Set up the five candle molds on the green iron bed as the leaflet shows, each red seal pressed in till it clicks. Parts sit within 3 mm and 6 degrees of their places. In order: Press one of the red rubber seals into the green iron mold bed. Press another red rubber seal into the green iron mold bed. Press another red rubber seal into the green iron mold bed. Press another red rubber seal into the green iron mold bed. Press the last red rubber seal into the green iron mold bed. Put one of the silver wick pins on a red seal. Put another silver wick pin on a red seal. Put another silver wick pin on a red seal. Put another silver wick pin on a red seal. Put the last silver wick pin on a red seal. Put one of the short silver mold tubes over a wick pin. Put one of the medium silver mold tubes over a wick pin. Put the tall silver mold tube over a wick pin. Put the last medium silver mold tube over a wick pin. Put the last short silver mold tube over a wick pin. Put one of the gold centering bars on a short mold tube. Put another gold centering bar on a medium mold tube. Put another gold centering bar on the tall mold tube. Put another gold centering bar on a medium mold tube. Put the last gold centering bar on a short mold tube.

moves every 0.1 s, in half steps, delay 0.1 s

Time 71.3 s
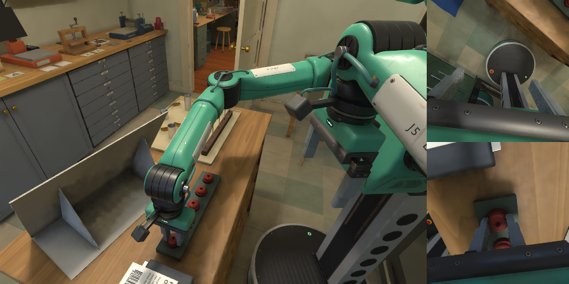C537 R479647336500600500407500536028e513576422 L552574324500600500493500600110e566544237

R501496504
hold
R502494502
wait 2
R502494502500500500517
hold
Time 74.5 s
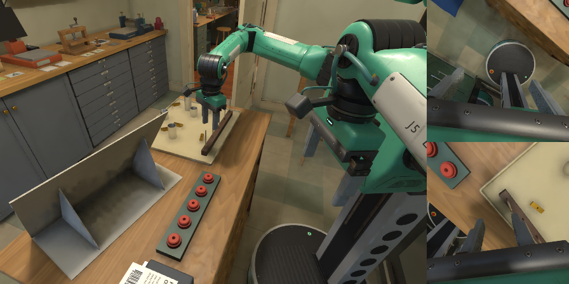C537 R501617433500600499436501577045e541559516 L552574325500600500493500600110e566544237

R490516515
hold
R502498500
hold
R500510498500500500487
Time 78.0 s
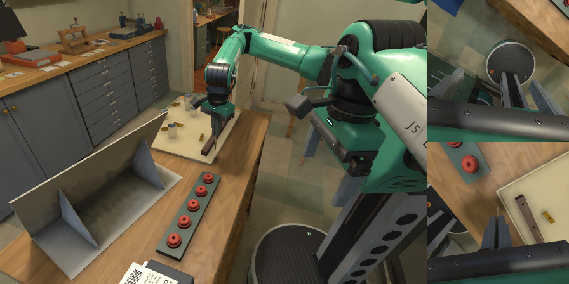C537 R508619418499600500421500561003e535558510 L552574325500600500493500600110e566544237

R481510404500468500500
R474514413498470500500e450502414
R474518430498474500500e462504428
R480514453498482502500e476510454
R493506481
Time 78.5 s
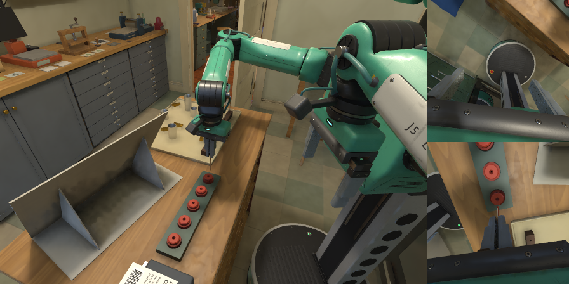C537 R502624395500600500407500537003e519560486 L552574324500600500493500600110e566543237

hold
hold
hold
hold
R502508500
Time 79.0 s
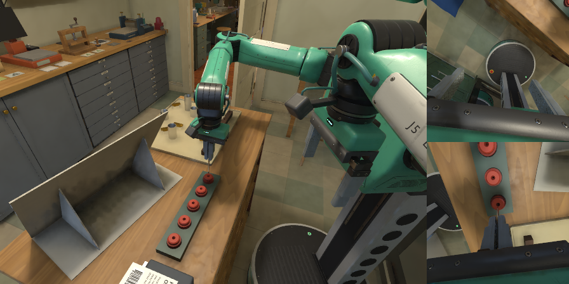C537 R501624394500600500407500536003e519560485 L552574324500600500493500600110e566543237

R502516500
R502518502
R502516502
R502516502
R502518500
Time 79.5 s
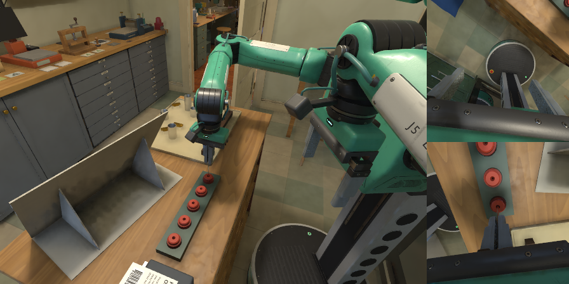C537 R501629394500600500407500536003e519563485 L552574324500600500493500600110e566543237

R502522500
R502522500
R502512502
hold
hold
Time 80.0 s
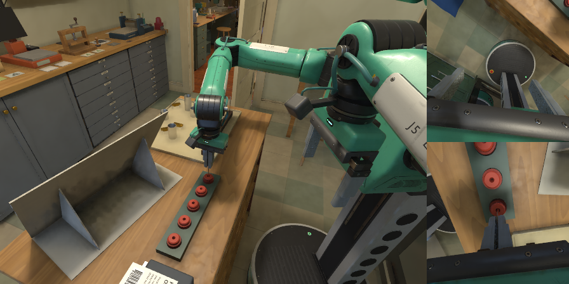C537 R501633394500600499407500536003e519565485 L552574324500600500493500600110e566543237

R502502500500500500529
hold
hold
hold
R504478503
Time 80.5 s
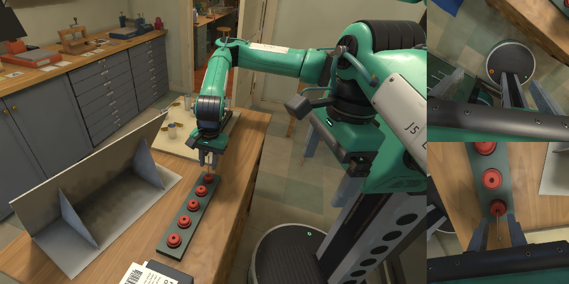C537 R501633394500600499407500536032e519565485 L552574324500600500493500600110e566543237

R504444503
R501414504
R503398510502502500500
R504398531502508500500e517446523
R505416561500516498500e533458553
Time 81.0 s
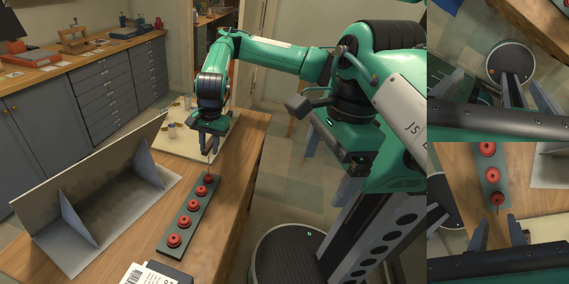C537 R502612397499600500408499539032e521555488 L552574324500600500493500600110e566543237

R508444588500522498500e546476575
R510476604500524500500
R508496612500526500500
R508506616500528500500
R508510612500528500500
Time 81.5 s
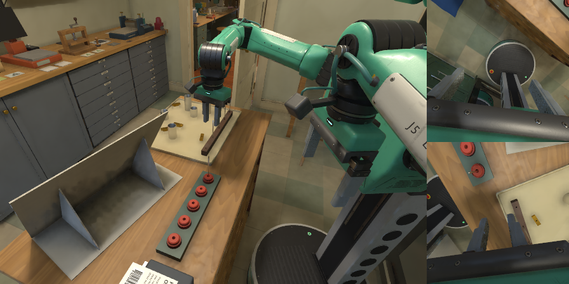C537 R503605421500600499418500557032e533553506 L552574324500600500493500600110e566544237

R511512611502528500500e576514575
R511520609502528498500e577512567
R510534604502526498500
R507550582500520500500
R505564551500512500500
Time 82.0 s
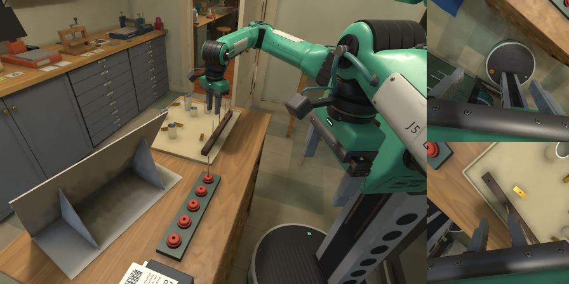C537 R505612450500600500434500575032e554557526 L552574325500600500493500600110e566544237

R505554525502506500500
R503526506
hold
hold
hold
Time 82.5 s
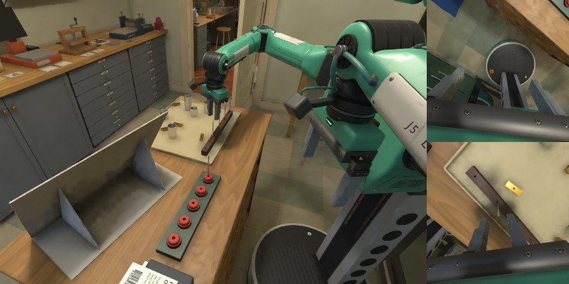C537 R506621455500600500437500578032e560562530 L552574325500600500493500600110e566544237

hold
R500518498
R501538496
R503552496
R502552498
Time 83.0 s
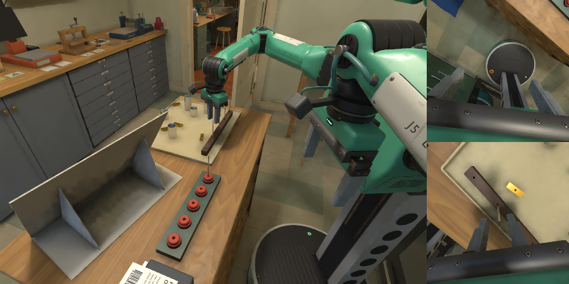C537 R506628454500600500437500578032e559564530 L552574325500600500493500600110e566544237

R502544500
R502530500
R502514500
hold
hold
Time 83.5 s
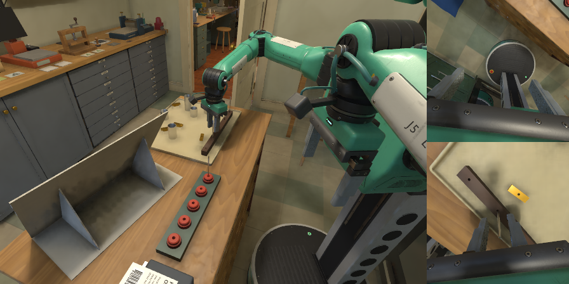C537 R506635454500600500437500578032e558567530 L552574325500600500493500600110e566544237

hold
R502498498500500500468
hold
hold
R502498500
R502480500
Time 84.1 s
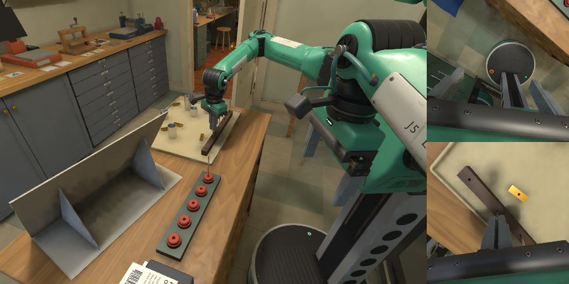C537 R506635454500600500437500578003e558567529 L552574325500600500493500600110e566544237

R502446500e504478503
R510422485500498500500e498470500
R522418459500492500500e480472487
R534436432500486500500e460478472
R541460411500484500500e445478462
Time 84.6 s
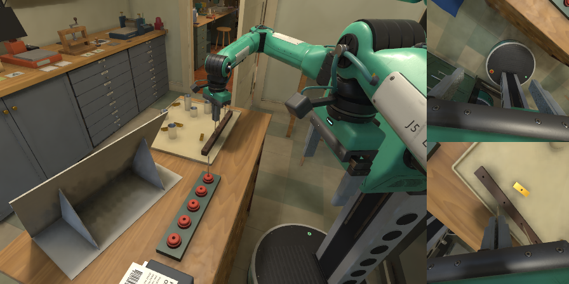C537 R510618446500600500433500574003e555561527 L552574325500600500493500600110e566543237

R540484401500482500500e433482448
R537494396500480498500
R533500394498480498500
R526506390498482500500
R513510391498482502500
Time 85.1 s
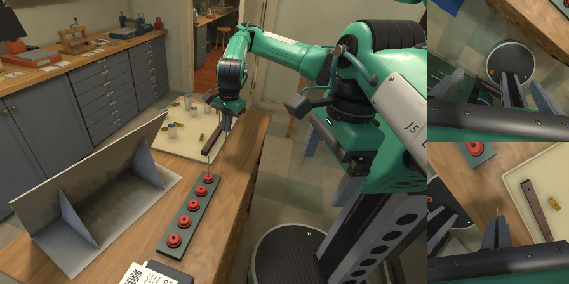C537 R518617419500600500421500562003e535558510 L552574324500600500493500600110e566544237

R497510391500480500500e425496403
R480510396500480500500
R465510402498482500500
R448512410498482502500
R430512421498480502500
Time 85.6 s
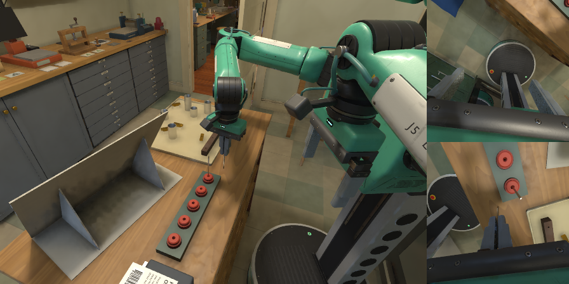C537 R511621391500600500412500547003e518559483 L552574324500600500493500600110e566544237

R426514437498482502500
R429518456498486502500
R447514474500490502500
R475506492
R494500501
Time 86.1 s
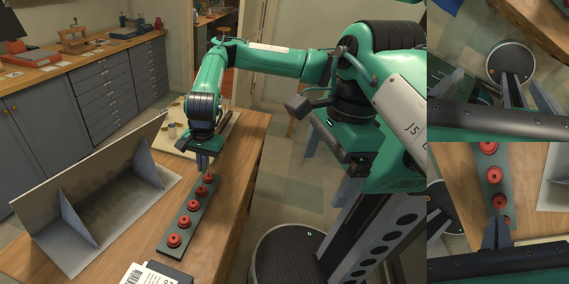C537 R496624380501600500407500536003e514562471 L552574324500600500493500600110e566543237

hold
hold
hold
hold
R501500504
hold
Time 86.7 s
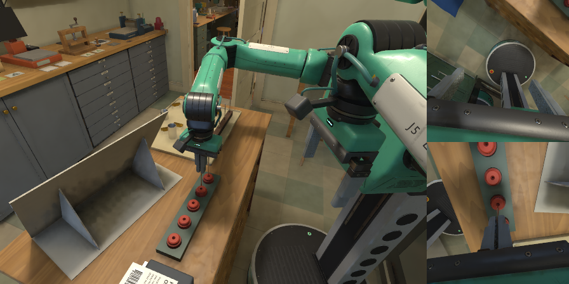C537 R496624380500600500407500536003e514562471 L552574324500600500493500600110e566544237

hold
hold
R502506500
R500514500
R502518500
R502514502
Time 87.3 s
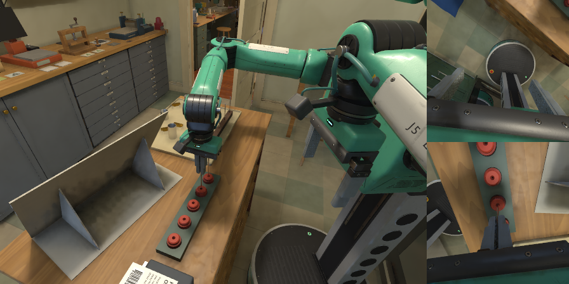C537 R495626380500600500407500537003e514563471 L552574324500600500493500600110e566544237

R502516502
R502518502
R502522502
R502522502e499506496
R502514502
